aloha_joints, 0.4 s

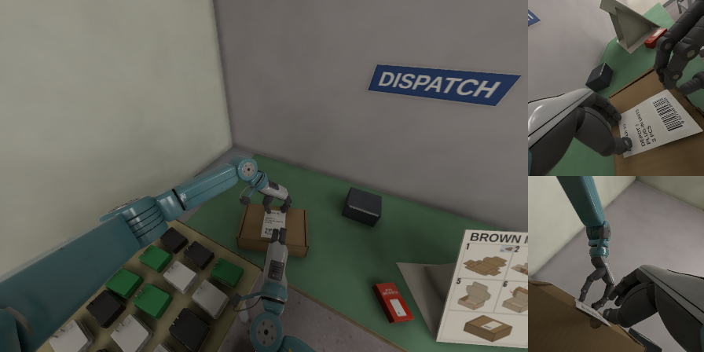R joints 10 4 -64 93 -94 -70 101, 433 12 106, 88 0 -48, 47 -16 87, 17, tips 15 31 125, 21 62 125, 4 62 125. L joints 65 16 -64 67 78 -60 -38, 553 22 88, 0 -1 -100, -26 97 -1, 35, tips 16 -21 125, 21 -72 125, 4 -70 125. Torso joints 317. Base. Camera 147 11 601, 75 10 -65, 13 -99 0
[1.135, 0.282, -1.112, 1.163, 1.357, -1.055, -0.659, 0.36, 0.016, -0.021, 0.125, 0.021, -0.072, 0.125, 0.004, -0.070, 0.125, 0.168, 0.073, -1.121, 1.620, -1.640, -1.219, 1.755, 0.17, 0.015, 0.031, 0.125, 0.021, 0.062, 0.125, 0.004, 0.062, 0.125, 0.317, 0.000, 0.000, 0.000]

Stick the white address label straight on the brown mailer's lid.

[1.129, 0.279, -1.114, 1.146, 1.358, -1.052, -0.673, 0.34, 0.012, -0.022, 0.125, 0.021, -0.069, 0.125, 0.004, -0.070, 0.126, 0.148, 0.126, -1.112, 1.674, -1.635, -1.214, 1.758, 0.17, 0.015, 0.031, 0.125, 0.021, 0.062, 0.125, 0.004, 0.062, 0.124, 0.317, 0.000, 0.000, 0.000]
